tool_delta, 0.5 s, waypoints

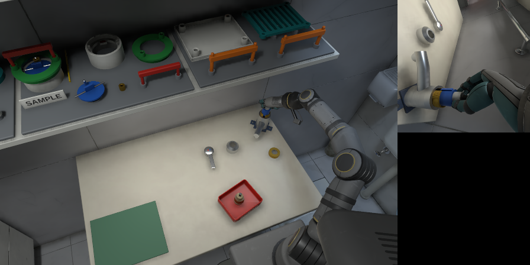R 299 907 784, 0 85 52, -98 -10 16, 18, tips 14 21 105, 18 51 106, 4 53 105. Base. Camera 1053, 1 81 58, 100 -1 0

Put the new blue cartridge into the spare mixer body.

R513498521500500500485t502512497i499490497m500498499 B500500500
